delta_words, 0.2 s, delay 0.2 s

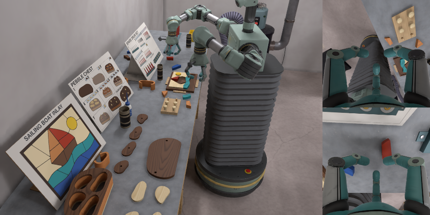R 77 927 2103, 0 100 0, 67 0 75, 34, tips 0 -25 132, 22 12 133, -22 12 132. L 192 757 1407, 0 100 0, -99 0 12, 37, tips 0 27 133, 23 -14 133, -23 -13 132. Base. Camera 981, 0 55 83, 100 0 0

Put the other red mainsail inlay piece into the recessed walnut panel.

R left 2 down 11 away 33 ccw 11 open 1t500500500i500499500m500500500 L right 0 tipaway 0 open 1t500499500i500500500m500500500 B500500500
